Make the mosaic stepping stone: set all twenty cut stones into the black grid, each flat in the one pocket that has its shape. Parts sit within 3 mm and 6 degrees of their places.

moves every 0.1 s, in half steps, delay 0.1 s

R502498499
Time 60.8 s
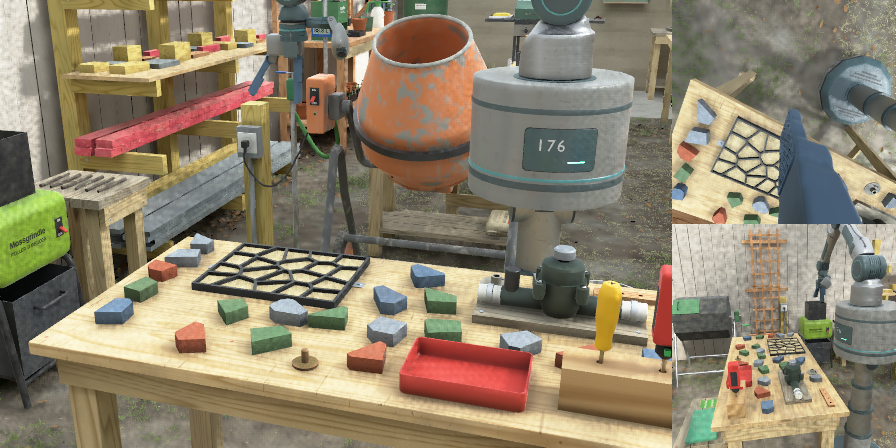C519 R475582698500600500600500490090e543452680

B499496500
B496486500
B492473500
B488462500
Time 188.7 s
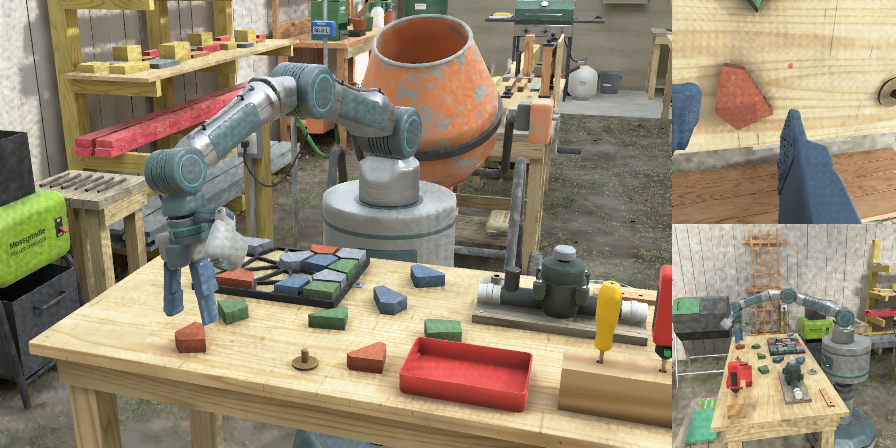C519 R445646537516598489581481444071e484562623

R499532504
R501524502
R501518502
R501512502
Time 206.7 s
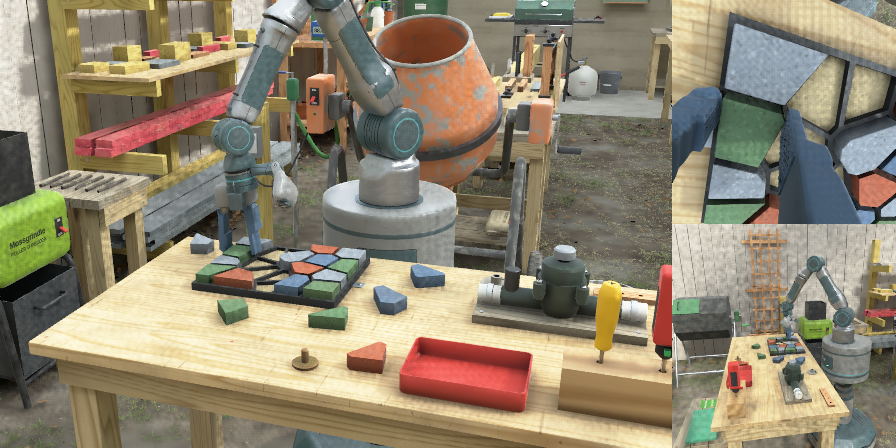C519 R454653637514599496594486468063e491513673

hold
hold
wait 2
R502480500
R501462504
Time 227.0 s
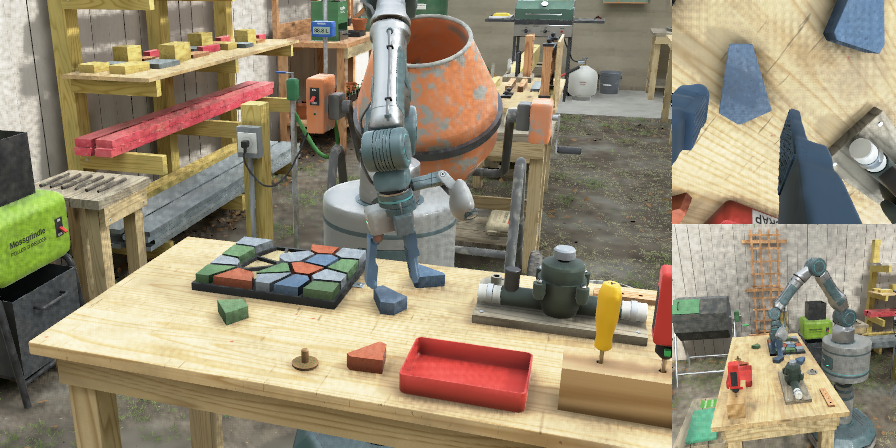C519 R534645579520598503597480513066e528516646

hold
hold
R498498501
hold
hold
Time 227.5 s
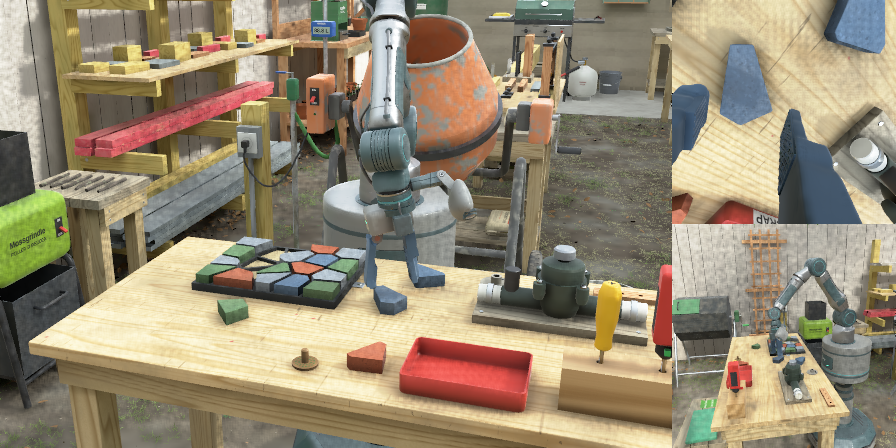C519 R534645579520598503597480513066e528516646

hold
R498514501
R496530501
R498534501
R500528502
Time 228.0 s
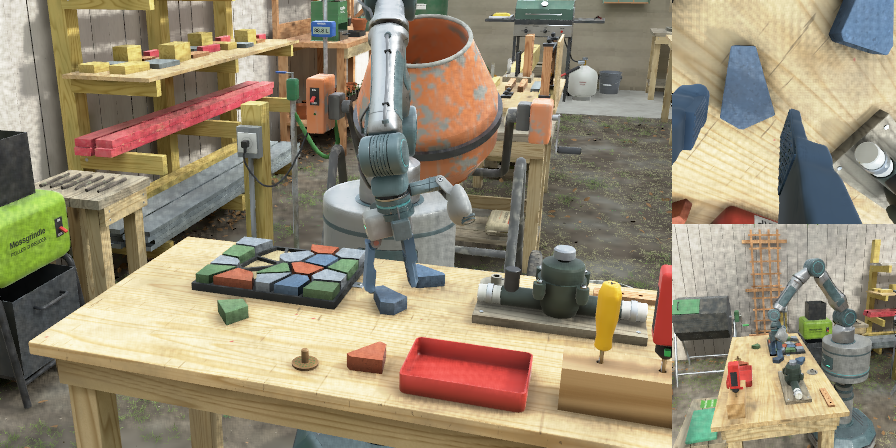C519 R533649579520598503597480513066e527518644

R499518504
R500510502
R498504501
R498502501
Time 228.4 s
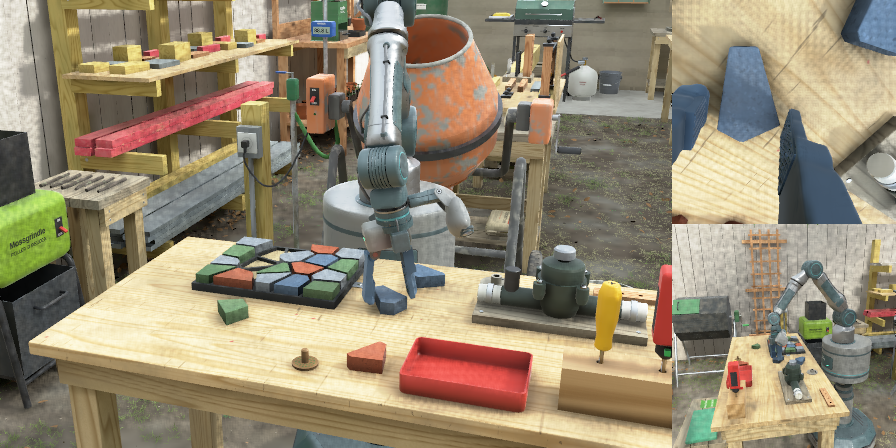C519 R533654579520598503597480513066e527520641

hold
hold
R500498502500500502479
hold
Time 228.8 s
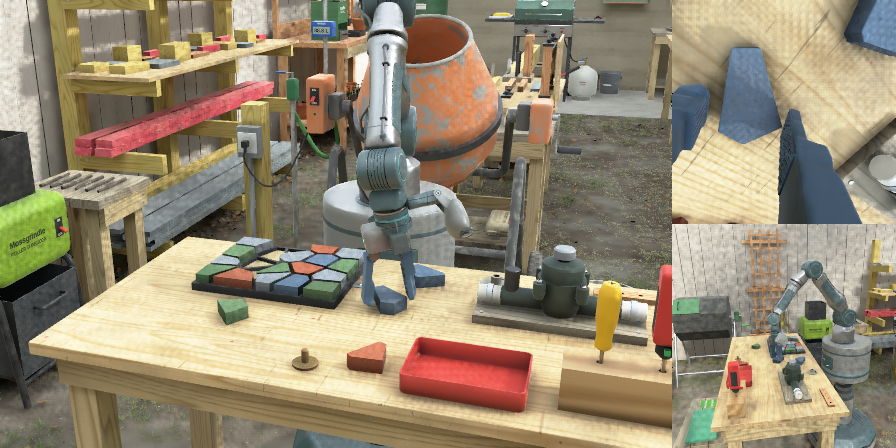C519 R533654579520598503597480513066e527520641

hold
hold
hold
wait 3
R501480502
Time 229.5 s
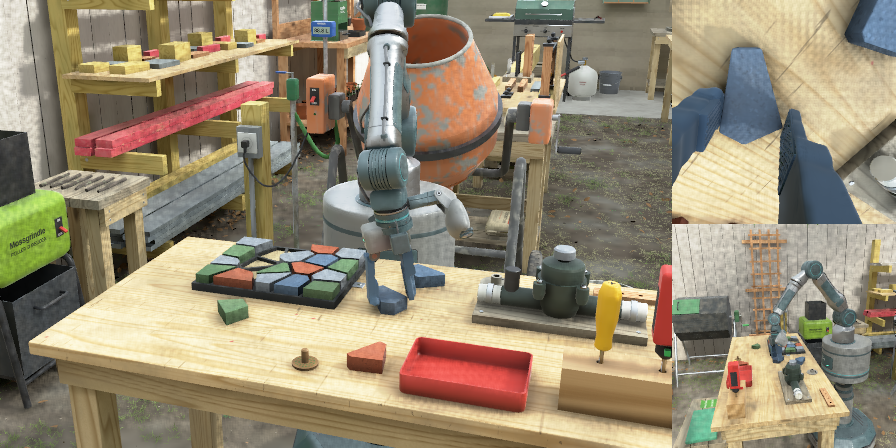C519 R533654579519598503597481513054e527520641

R498460501500502500500
R484446506500510500500
R462444513500522500500
R428452526500542500500
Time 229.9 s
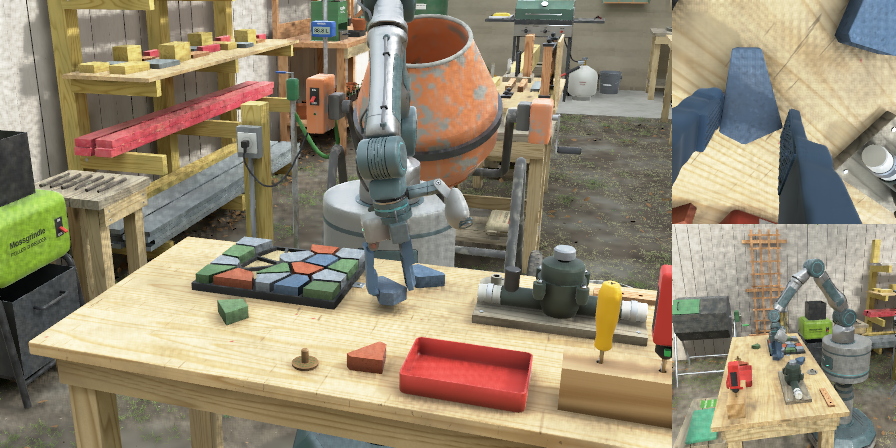C519 R532648579519598502598481510054e527517645

R396462536500560500500
R378478542500570500500
R374492545500572502500
R371498547501572502500
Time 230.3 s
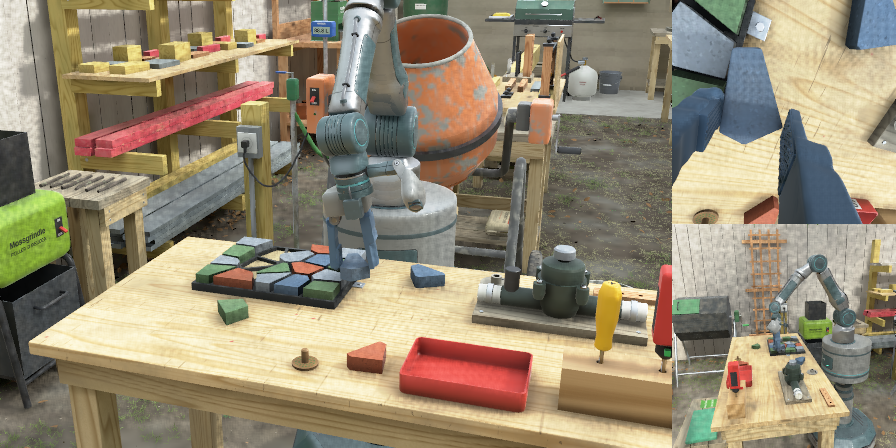C519 R515641584520598495595479478054e519511656

R371498549501572502500
R368498552501572502500
R367500554501570502500
R373504555501568502500
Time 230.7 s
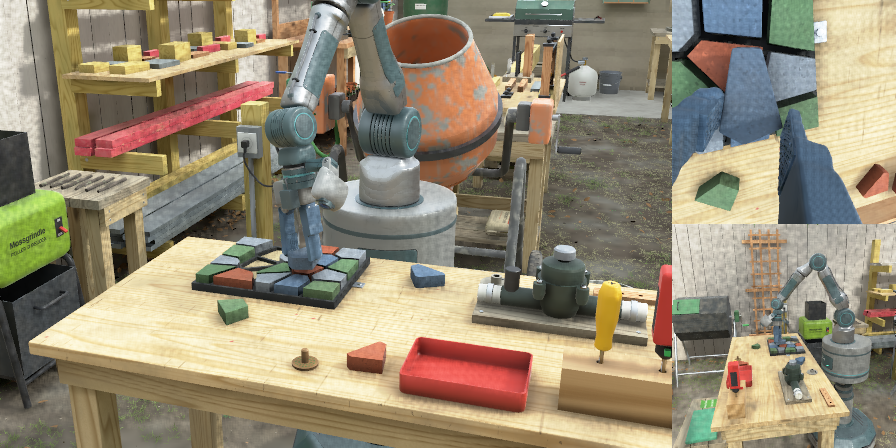C519 R484640595514598485566479428054e509510663

R385508550501562502500
R417510537501544502500
R451512523501526504500
R481518512501512504500
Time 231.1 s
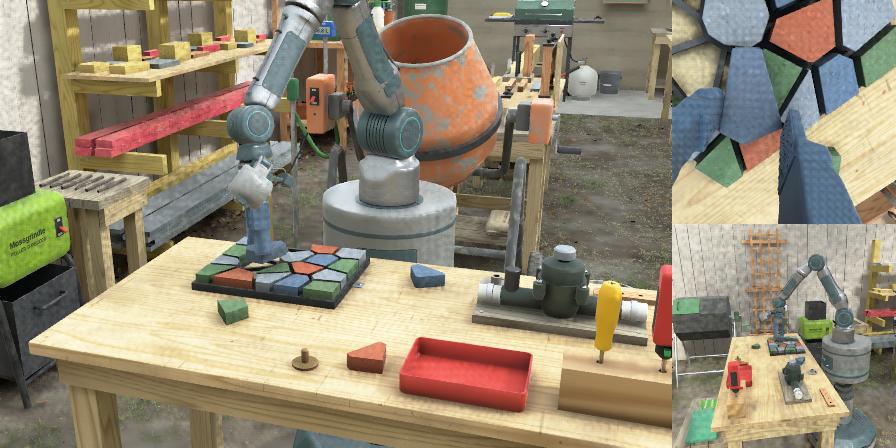C519 R462642605508598481532479408054e500511667

R497522505501504502500
R501522502
R502516500
R502506500
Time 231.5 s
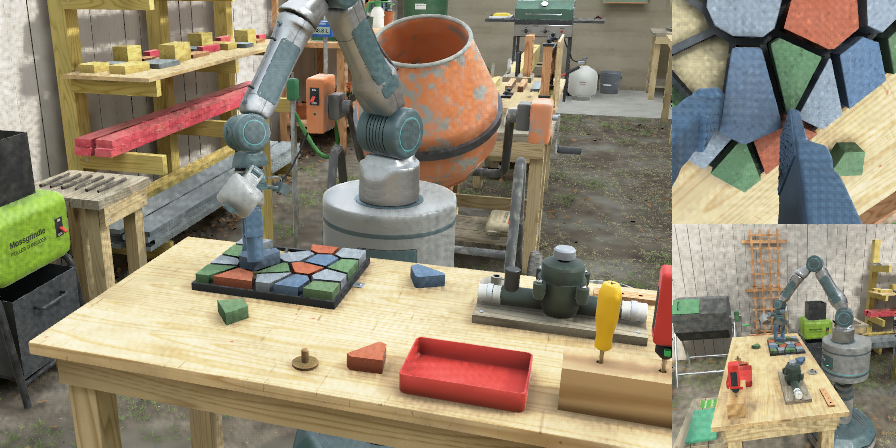C519 R458647607505598481525480405054e498512666

hold
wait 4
R504496501
hold
hold
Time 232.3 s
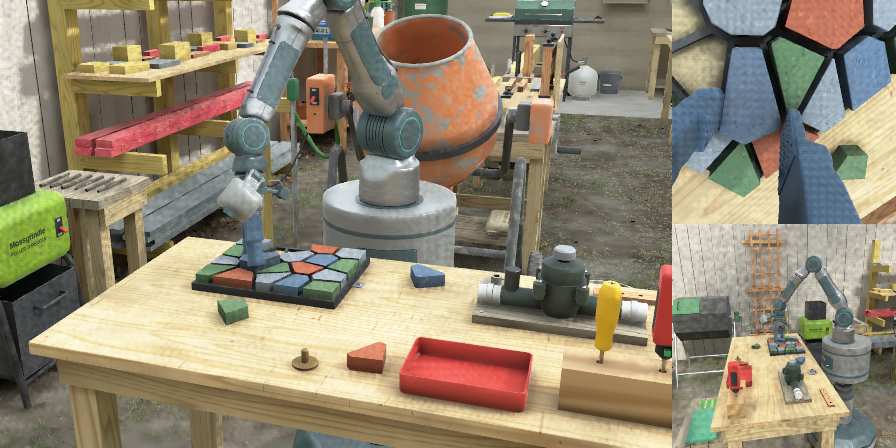C519 R458648607505598481525480405054e497513665

hold
R503498503
R503500503
R501502502
R501504502
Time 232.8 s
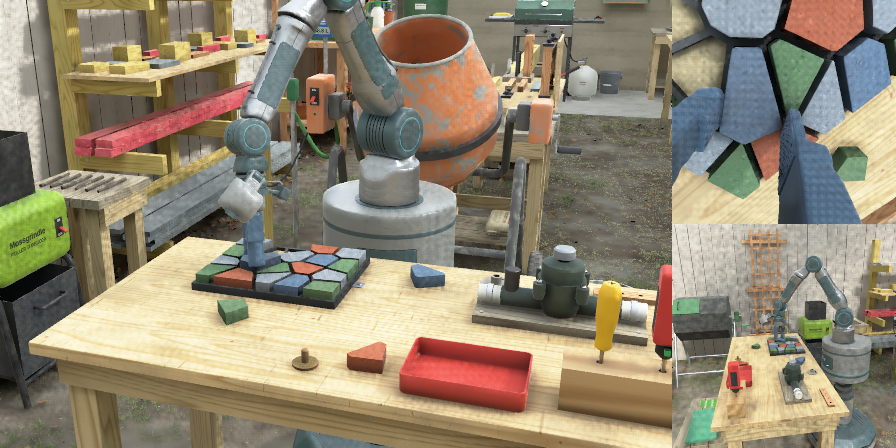C519 R458649607505598481525480405054e497513665

R501504502
R501506502
R501506502
R501508502
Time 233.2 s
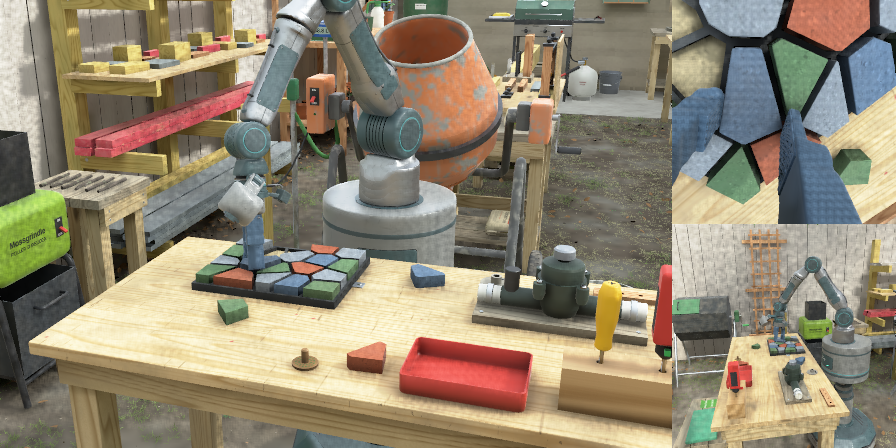C519 R458651607505598481525480405054e496514664

R501504502
R501496502
hold
hold
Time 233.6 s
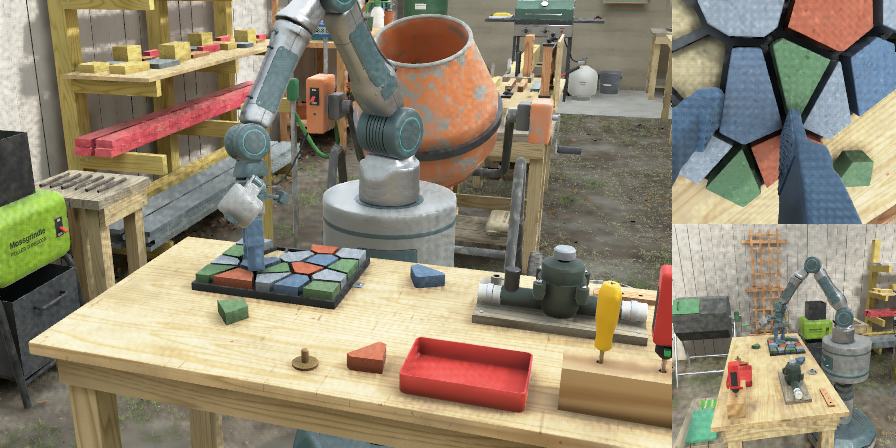C519 R458651607505598481525480405054e496514664

hold
hold
hold
R502498500500500500510
R502498500500500500505
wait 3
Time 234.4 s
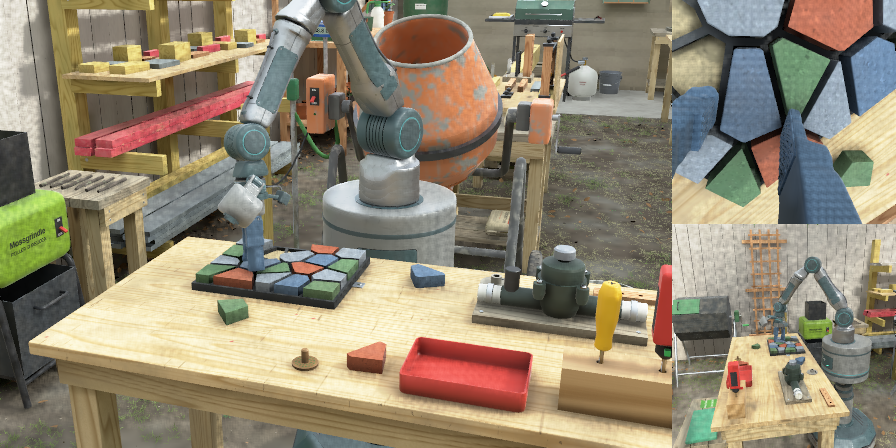C519 R458651607505598481525480405059e496514663

hold
R503484503
R504468501
R515458489500490500500
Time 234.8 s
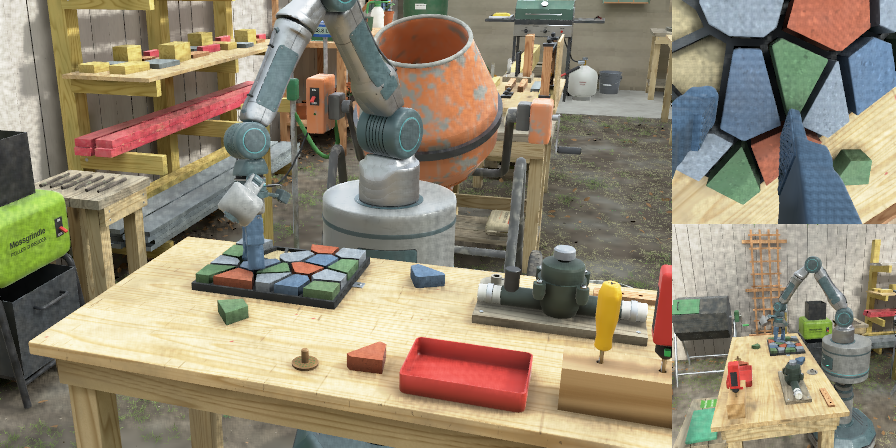C519 R458649607505598481525480405059e496514664

R529460472500474500514
R554476449500448500500
R573490429500428500500
R584500420500420498500
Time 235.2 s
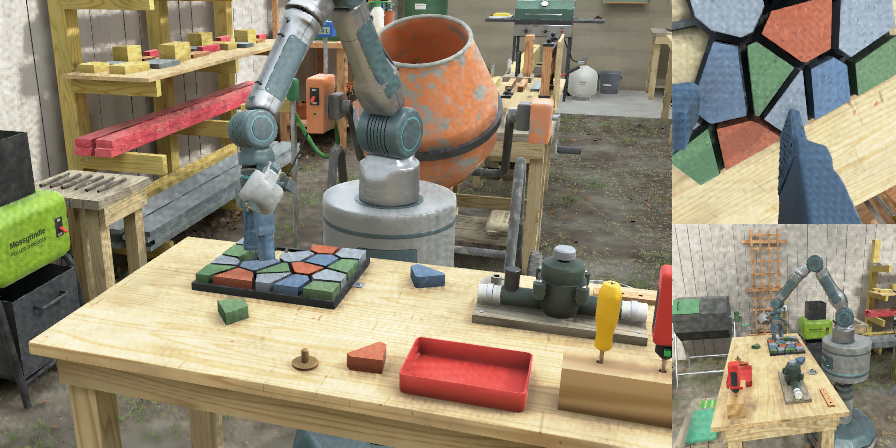C519 R466643599510598483549481415073e501512664

R584498420500416498500
R581498423498416500500
R578498426498416500500
R575500428499416498500
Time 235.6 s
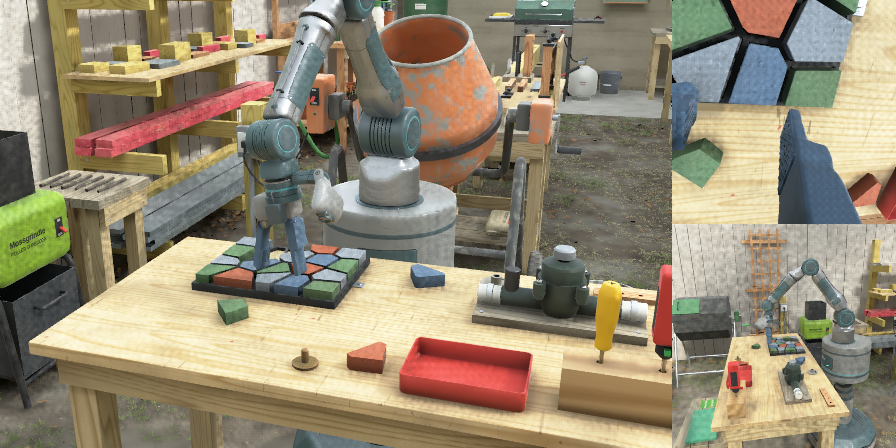C519 R481643583516598491586481452074e505517652

R571500427499416498500
R568498426500416498500
R563498427500416500500
R561498426498418500500
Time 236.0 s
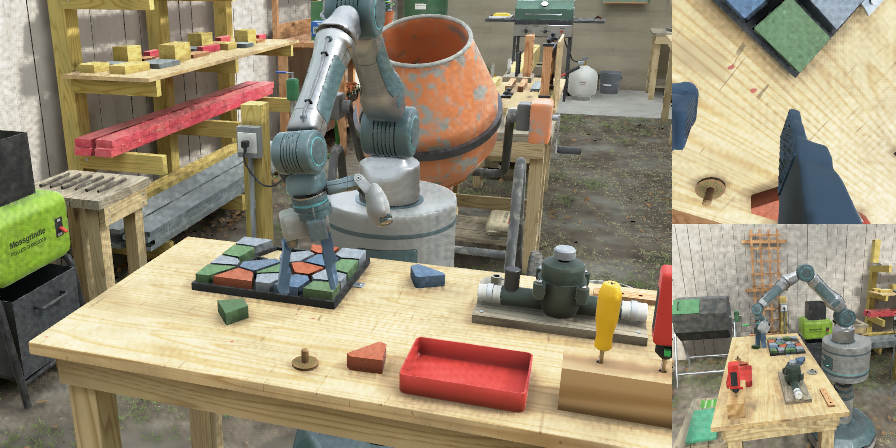C519 R498644565519598505596481520074e510525639

R557498427499418498500
R552498424498416500500
R550500424500418500500
R547504425500422500500
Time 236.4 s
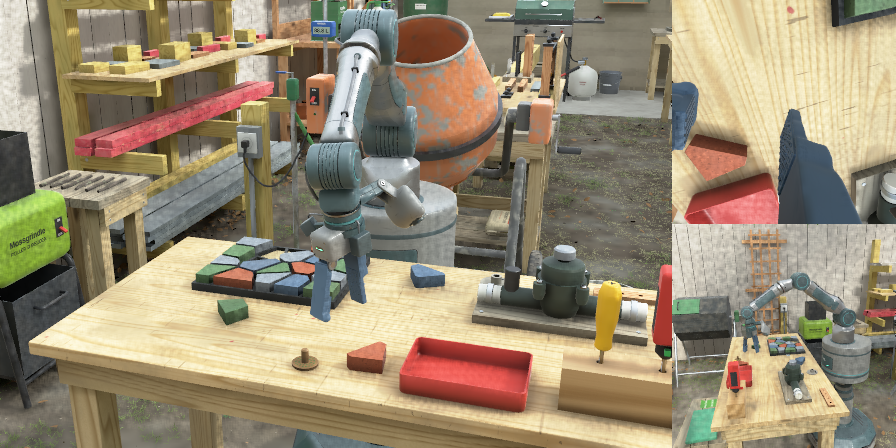C519 R508644551514598513572481567074e517537626

R540506429498428500500
R527506449498448500500
R515506471498470500500
R505502489498488500500
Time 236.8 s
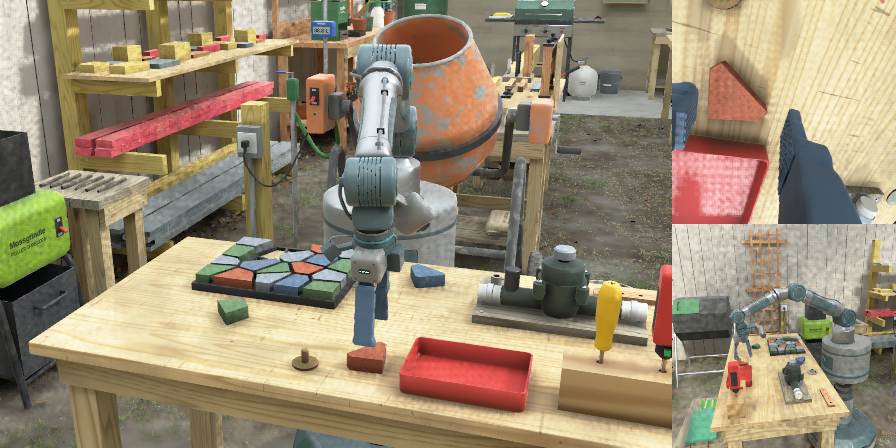C519 R516645536505598519528480594074e523552615

hold
R500498502500500500500
hold
hold
